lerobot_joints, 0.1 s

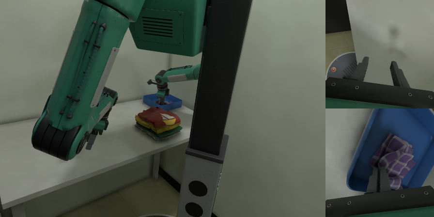R joints -24 29 17 86 13 -63 -16, 280 -645 48, 4 -37 -93, 11 -92 38, 4. L joints 14 20 -74 101 0 -94 113, 342 61 93, 26 22 -94, 65 -76 1, 49. Torso joints 921. Base. Camera -182 719 603, 29 -88 -38, -93 -35 9
{"right_j1.pos": -24.3, "right_j2.pos": 29.2, "right_j3.pos": 16.9, "right_j4.pos": 85.7, "right_j5.pos": 12.6, "right_j6.pos": -63.4, "right_j7.pos": -16.0, "right_grip.pos": 3, "left_j1.pos": 14.2, "left_j2.pos": 19.7, "left_j3.pos": -73.9, "left_j4.pos": 101.3, "left_j5.pos": 0.5, "left_j6.pos": -94.0, "left_j7.pos": 113.3, "left_grip.pos": 45, "t1.pos": 921.0, "forward.pos": 0.0, "left.pos": 0.0, "turn_left.pos": 0.0}

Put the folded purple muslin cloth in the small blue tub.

{"right_j1.pos": -23.2, "right_j2.pos": 30.3, "right_j3.pos": 16.5, "right_j4.pos": 82.9, "right_j5.pos": 16.3, "right_j6.pos": -62.5, "right_j7.pos": -18.9, "right_grip.pos": 5, "left_j1.pos": 14.2, "left_j2.pos": 19.7, "left_j3.pos": -73.9, "left_j4.pos": 101.3, "left_j5.pos": 0.5, "left_j6.pos": -94.0, "left_j7.pos": 113.3, "left_grip.pos": 45, "t1.pos": 921.0, "forward.pos": 0.0, "left.pos": 0.0, "turn_left.pos": 0.0}
